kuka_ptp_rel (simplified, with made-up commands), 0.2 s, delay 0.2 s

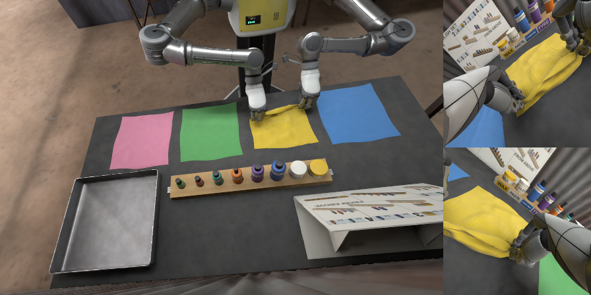R joints 84 49 -81 115 -129 78 -90, 569 -75 21, 2 0 -100, 100 1 2, 0, tips 16 37 133, 23 51 134, 6 52 135, -12 51 131. L joints 57 49 -69 138 32 -99 93, 535 107 22, 2 0 -100, -100 -1 -2, 0, tips 17 -41 134, 26 -54 135, 7 -53 136, -11 -52 132. Torso joints 637. Base. Camera 1118 -180 759, -50 -8 -86, 6 99 -12

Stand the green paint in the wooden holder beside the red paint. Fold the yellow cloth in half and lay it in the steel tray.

L: PTP_REL {A1 -0.09, A2 0.16, A3 0.02, A4 0.07, A5 -0.05, A6 0.09, A7 -0.05}
